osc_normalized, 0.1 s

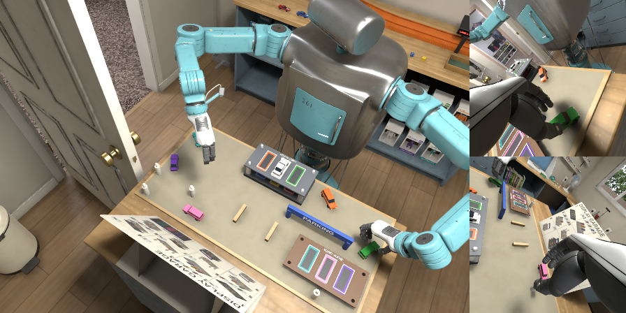R 542 -170 1051, 0 0 -100, 62 78 0, 34, tips 15 22 124, 21 71 125, 4 72 125. L 422 380 932, 0 0 -100, 33 95 0, 35, tips 15 -21 124, 21 -70 125, 4 -72 125. Base. Camera 1009 279 1910, -48 -35 -81, -62 79 2

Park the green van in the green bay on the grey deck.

[0.000, 0.000, 0.000, 0.000, 0.000, 0.000, 0.30, 0.000, 0.000, 0.000, 0.000, 0.000, 0.000, 0.000, 0.000, 0.000, -0.007, -0.001, -0.045, -0.001, 0.000, -0.017, 0.24, 0.000, 0.000, 0.000, 0.000, 0.000, 0.000, 0.000, 0.000, 0.000, 0.000, 0.000, 0.000]
